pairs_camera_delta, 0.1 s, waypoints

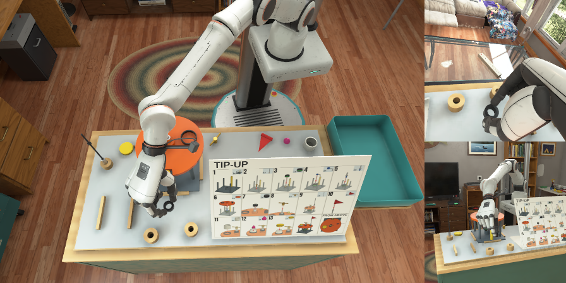R -137 192 800, 23 60 77, -54 73 -41, 13, tips 21 42 176, 22 89 178, 9 64 89, -14 60 79, -31 60 72. Camera 892, -1 -49 -87

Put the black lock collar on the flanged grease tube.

position x=-1 y=-52 z=-35 rotation rx=+0.5 ry=+4.3 rz=+7.4 grip=-13 thumb thumb_x=+0 thumb_y=+8 thumb_z=-2 index index_x=+1 index_y=-8 index_z=-2 middle middle_x=+1 middle_y=+0 middle_z=+0 ring ring_x=+0 ring_y=+1 ring_z=+0 little little_x=+1 little_y=+0 little_z=+0
